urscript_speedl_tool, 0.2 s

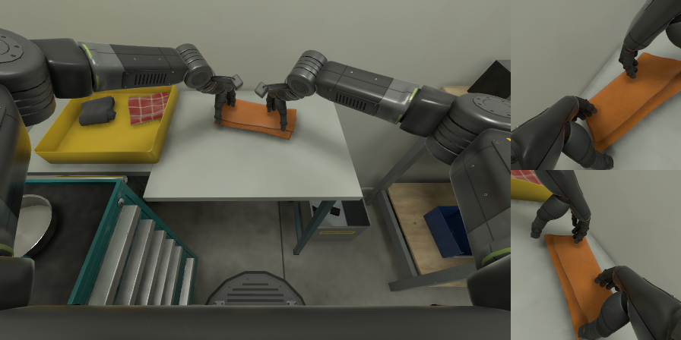R 68 475 520, 2 100 -5, -34 5 94, 83, tips 15 -2 125, 21 96 126, 4 96 125, -13 97 122, -28 97 106. L -97 478 550, -2 100 -5, -34 -6 -94, 83, tips 15 2 124, 21 -95 126, 4 -96 126, -13 -96 122, -28 -96 107. Base. Head 0 55. Camera 531, 0 83 56, 100 0 0

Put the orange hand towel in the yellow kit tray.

speedl(in_tool([-0.001, 0.000, 0.007, 0.02, 0.00, -0.01]), a=5) # right
rq_move(36) # right
set_thumb([0.000, 0.000, 0.000]) # right
set_index([0.000, 0.000, 0.000]) # right
set_middle([0.000, 0.000, 0.000]) # right
set_ring([0.000, 0.000, 0.000]) # right
set_little([0.000, 0.000, 0.000]) # right
speedl(in_tool([0.000, 0.000, 0.000, 0.00, 0.00, 0.00]), a=5) # left
rq_move(34) # left
set_thumb([0.000, 0.000, 0.000]) # left
set_index([0.000, 0.000, 0.000]) # left
set_middle([0.000, 0.000, 0.000]) # left
set_ring([0.000, 0.000, 0.000]) # left
set_little([0.000, 0.000, 0.000]) # left
set_base([0.000, 0.000, 0.00])
set_head([0.00, 0.00])
